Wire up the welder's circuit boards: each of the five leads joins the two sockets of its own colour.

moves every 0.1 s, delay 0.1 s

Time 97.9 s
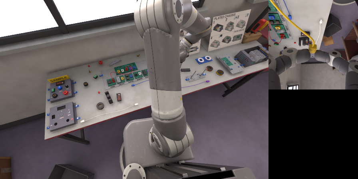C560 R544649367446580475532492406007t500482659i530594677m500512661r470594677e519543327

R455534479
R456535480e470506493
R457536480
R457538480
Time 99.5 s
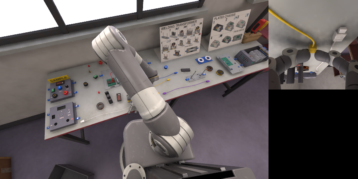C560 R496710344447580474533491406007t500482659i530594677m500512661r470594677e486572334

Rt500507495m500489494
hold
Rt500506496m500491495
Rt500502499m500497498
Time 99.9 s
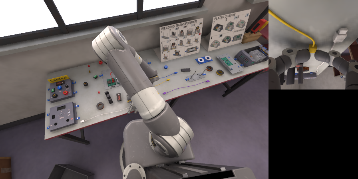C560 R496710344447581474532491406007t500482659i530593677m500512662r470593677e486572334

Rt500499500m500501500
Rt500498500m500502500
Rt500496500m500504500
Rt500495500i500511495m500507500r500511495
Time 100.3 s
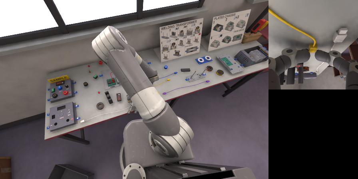C560 R496710344447581474532491406011t500481659i530593677m500514661r470593677e486572334

Rt500498499i500517491m500505499r500517491
Ri500520488r500517491
Ri500516489m500500499r500516489
Ri500514489r500515489
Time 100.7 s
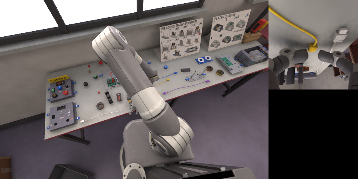C560 R496710344447581474532491406017t500479658i530614665m500519661r470613667e486572334

Ri500510492r500511491
R502500501500501503500
R504500501500501506500t500501500r500502498
R507500502499501508500i500502499r500505496
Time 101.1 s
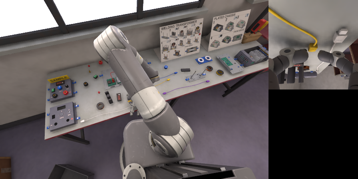C560 R497710344443578475532493405017t500479658i530623658m500519660r470621661e489573337

R507501501499501508500
R505502501499501507500r500502498
R503502501499501505500
R502501500500501503500
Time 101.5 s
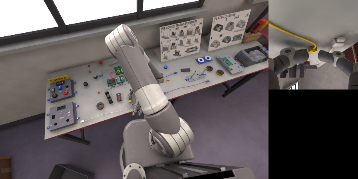C560 R499711345435571475531494405016t500479658i530625657m500519660r470625657e496577344

R501500500
R500500500
hold
hold
R501500499500505500500
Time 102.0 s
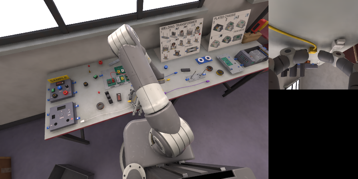C560 R499711345434571475531495405016t500479658i530625657m500519660r470624657e497577345

R501501499500510499500
R501501499500512499500
R501501498500512499500e503498501
R501500499500507499500
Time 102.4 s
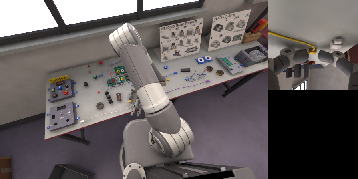C560 R500711345432572485516495401016t500479658i530625657m500519660r470624657e499576346

R500500500500502500500
hold
hold
Rt500503500m500496500
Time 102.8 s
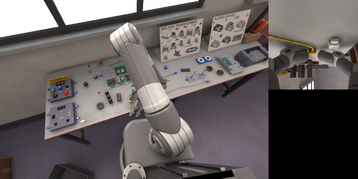C560 R500712344431572488512495401016t500479658i530625657m500519660r470624657e499576346

Rt500505500m500495500
R500499500m500495500
Rt500504500m500495500
Rt500500499m500496498
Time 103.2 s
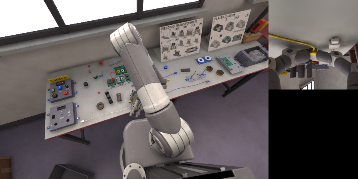C560 R500711345431572488512495401008t500483658i530625657m500515661r470624657e499576346

Rt500501498i500498502m500495497r500497503
Rt500503498i500497503m500494497r500495504
Rt500504498i500496503m500494497
Rt500505498i500496503m500493497r500496503
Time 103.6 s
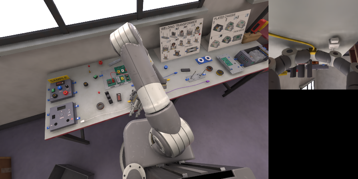C560 R500711345431572488512495401008t500483658i530623659m500513660r470621661e499576346

Ri500495504r500493505
Ri500492506m500492496r500492506
Rt500506497i500492506m500491495r500492506
Ri500492506m500490495r500492505
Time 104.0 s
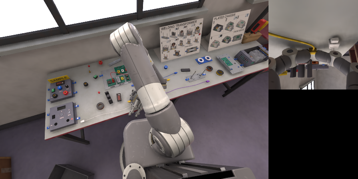C560 R500711345431572488512495401008t500483658i530615665m500514660r470613666e499576346

Rt500507496i500492505m500489494r500493504
Rm500488494r500494504
R500499500t500508496i500495503m500487493r500494504
R500492500i500494503r500493504
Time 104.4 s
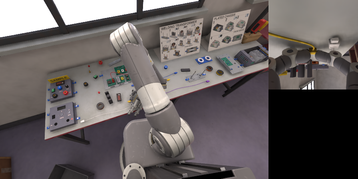C560 R500711345431572488512495401008t500483658i530606671m500513660r470605671e499576345

R499483500t500509495i500493503m500486492r500495502
R498475499498502500500
R497470499495505499500i500494503r500496502
R496470499491509498500t500510494m500485491e502470478
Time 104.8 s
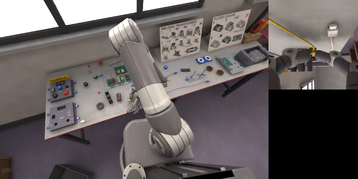C560 R499703344431572488510492401007t500483658i530599674m500513660r470599674e500565339

R495471499488512498500t500511494m500483491e504472478
R495471499485514498500i500500501m500483490e508472478
R495470499483516498500t500512493i500502499m500482489r500502499e510471477
R495470499482518497500i500504498m500481489r500504498e511471475
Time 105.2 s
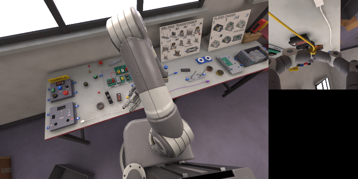C560 R497689344432572487489473404007t500483658i530596676m500513661r470596676e503551329

R494470499481519497500i500504497m500481488r500505497e512472473
R493470499480519497500t500513492i500504498m500480488r500504498e512474472
R493471499480519497500m500479487
R493473498480520497500t500514491
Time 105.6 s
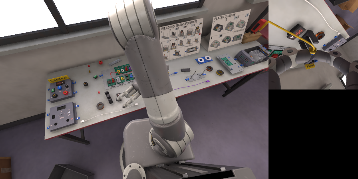C560 R494676343431571487461448424007t500483658i530601673m500513661r470601673e509539316

R492474498480520497500m500478486
R492474499480519496500
R491474499480519496500t500515490i500499500m500477485r500499500
R490475499480520497500
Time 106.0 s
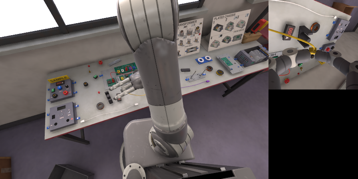C560 R491664343431571486439433458007t500483658i530602673m500513661r470602673e516530303

R490476499479520497500t500516490i500498501m500476484r500498501
R490476500479519496500t500516489i500498501m500475483r500498501
R489476501480519496500
R487477501480519496500t500517488i500498501m500474482r500498501
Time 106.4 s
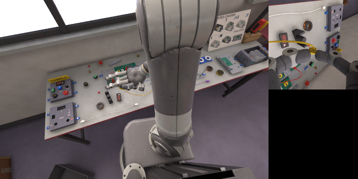C560 R486653342431571485428430500007t500483658i530599674m500513661r470599674e524525292

R486478502480519497500
R484480505480519497500t500518488i500497501m500473481r500497501
R482483509480520496500
R481490515480520496500e488502503
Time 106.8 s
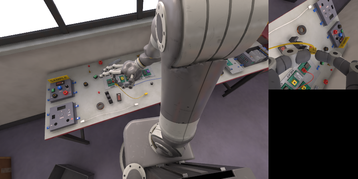C560 R479643344431570484431441542007t500483658i530597675m500513661r470597675e528523287

R482499520480519496500i500499501m500472481r500499501
R486508524480519496500
R491513526480519496500
R495515526482518496500
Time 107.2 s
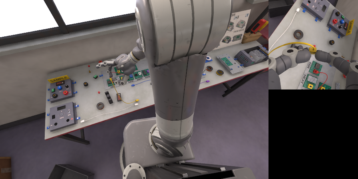C560 R473644353431570483445465576007t500483659i530596676m500513661r470596676e516528296

R497516526483517497500
R498516525485515497500
R500516525488513497500
R500520529492509498500
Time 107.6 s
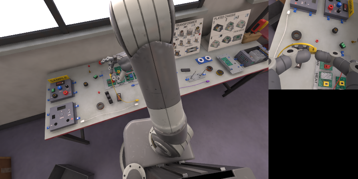C560 R471651365431570481465490593007t500483659i530595676m500513661r470595676e508536308

R502525536495506499500
R503529544t500516489i500498501m500476484r500498501e486534541
R504531549500501500500t500513491i500496502m500481488r500496502
R504531550i500498501m500480488r500498501
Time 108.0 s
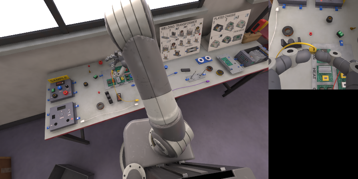C560 R472663382431570481471497596007t500483659i530594677m500513661r470594677e502550327

R505530551t500515489m500477485
R505531551t500517488i500501499m500475483r500501499
R504532548t500518487m500473481
R502534539r500502499e504542529
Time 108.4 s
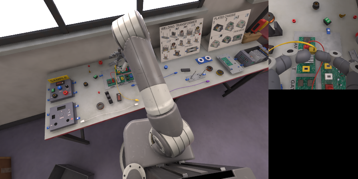C560 R474677405431570481471498596007t500483659i530593677m500513661r470593677e505569345

R500536529i500501500e501539522
R499534518i500501500
R498530509
R498523504
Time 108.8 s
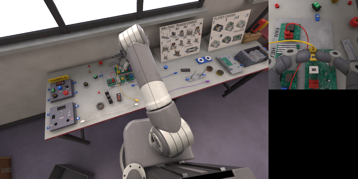C560 R474693416431570481471497596007t500483659i530594677m500513661r470595676e506585353

R498517501m500474482r500499500
R499509500t500516489i500499500m500476485
R500502500t500513492i500496501m500481489r500496501
Rt500509494m500487493r500497502
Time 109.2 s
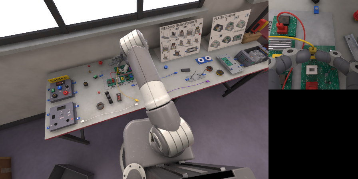C560 R473699416431570482471497596007t500483659i530594677m500513661r470593676e506588354

Ri500499500r500499501
R500500500i500502500r500501500
R501504500499499500500
R501508501498498501500i500502499r500502499
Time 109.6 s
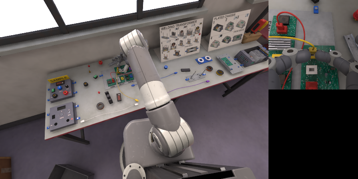C560 R473699416431570482471497596007t500483658i530593677m500513661r470592678e506589355

R501508501
R501504500
R500502499
R499504500
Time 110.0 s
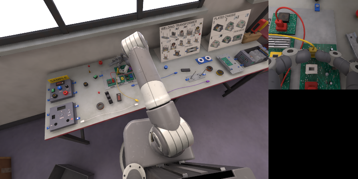C560 R473702417430569480470498595007t500483658i530594676m500513661r470593677e507592356

hold
Rt500511493i500501500m500483490r500501499
Rt500512492m500481487
Rt500514491m500478485
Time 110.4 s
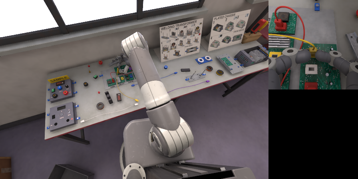C560 R473702417430569480470498595007t500483658i530595676m500514661r470594676e507592356

Rt500516489m500474482r500501500
R500502499t500518488m500472480
R500503499
hold
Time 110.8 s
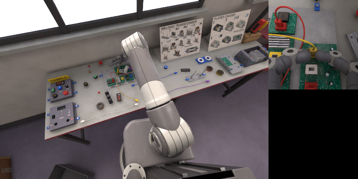C560 R473702417430569480470498595007t500483658i530595676m500514661r470595676e507592356

R500503498
hold
hold
R499504498501502499500
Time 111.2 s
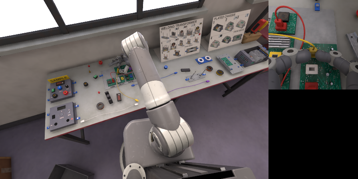C560 R473702417430569480470497595007t500483658i530595676m500514661r470595676e507592356

R499504498503504500500
R499504498504504500500
R499504498503503500500
R499504498502502500500
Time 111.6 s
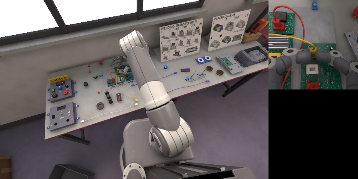C560 R473703417429569487475492597007t500484658i530595676m500514661r470595676e505588354

hold
hold
R499505500t500520486m500468475
Rt500523483m500464470
R498506500m500463469
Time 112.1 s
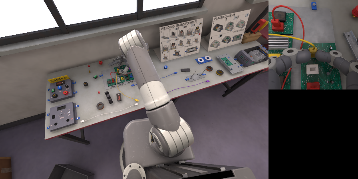C560 R473703417429569488476492597007t500484658i530595676m500514661r470595676e505588354

R498508500
R497509500
hold
R498508499
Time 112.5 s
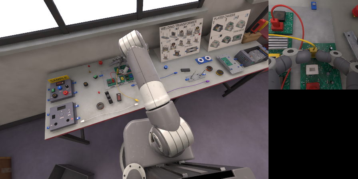C560 R473703417429569488476491597007t500484657i530595676m500514661r470595676e505589354

hold
hold
R497509500
R497510500
hold
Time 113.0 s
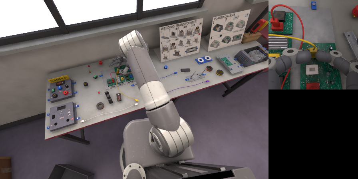C560 R473703417429569488476491597007t500484657i530595676m500514661r470595676e505589355

R497510500
hold
hold
R497511499
R497512499
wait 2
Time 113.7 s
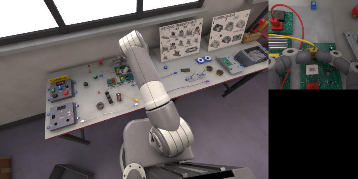C560 R473704417429569488476492597008t500484657i530595676m500514661r470595676e505590355

R496507500
R496505500
hold
hold
R497505500
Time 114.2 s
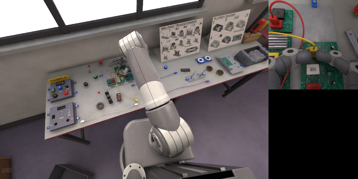C560 R473705417429569488476491597007t500484657i530595676m500514661r470595676e505590355

R498506500
hold
R498507500
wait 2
R498504500
R499502500
R499501500
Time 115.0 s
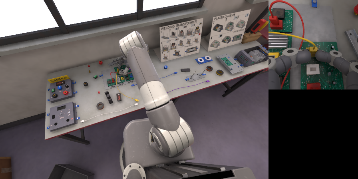C560 R473705416429569488476492597007t500484657i530595676m500514661r470595676e505590355

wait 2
Rt500521486i500498501m500466473r500498501
R500500500t500518489i500496502m500470478r500495502
R500499500t500515491i500493503m500474482r500493503
R500497500t500511493i500493503m500479486r500492503
R500496500t500508495i500492503m500485490r500491503
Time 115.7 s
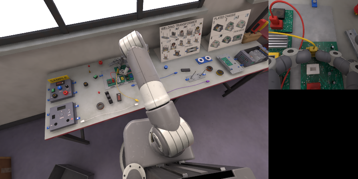C560 R473705416429570488476492597007t500484658i530589679m500514662r470588679e505589354

R500494500t500505497i500493502m500490493r500493502
Rt500503498i500498500m500493495r500499500
Ri500505498r500506498
Ri500508497r500509497
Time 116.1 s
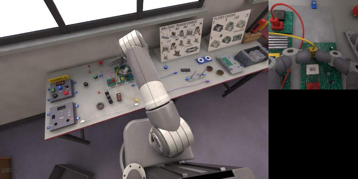C560 R473704416429570488476492597007t500483658i530585680m500514661r470585680e505588354

Ri500509497m500494496r500509497
R501498500t500502498i500505498m500496497r500504498
R502494500t500501499i500498501m500498499r500498501e497498498
R505489500t500499500i500494502m500501500r500495502
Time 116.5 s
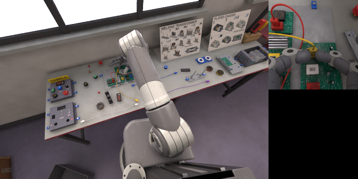C560 R473702416429569488476492597006t500484657i530592678m500512660r470591678e505588354

R510486500t500495501i500504498m500507501r500504498
R517482500t500491500i500517492m500511500r500517492
R525474496t500493500i500528485r500522488
R528469490500499499500i500523486r500523486
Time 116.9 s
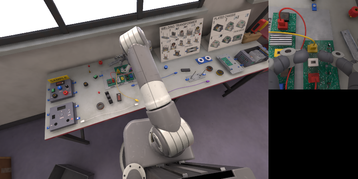C560 R481694416429570489476492597021t500477658i530606671m500521660r470604672e508581352

R523472486503496497500i500515489r500518488
R516480485506492495500i500510492r500513490
R510486485508487493500
R509489486509484491500i500504497r500502498
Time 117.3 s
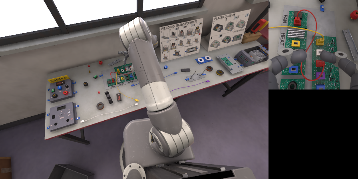C560 R489684410435575487465485592025t500475657i530623658m500523660r470620661e506570346

R508490485510481490500m500499500r500503497
R507490482511478489500r500503497e475490479
R507491481510476489500r500503497e473491477
R506492480509475489500i500501499r500503497
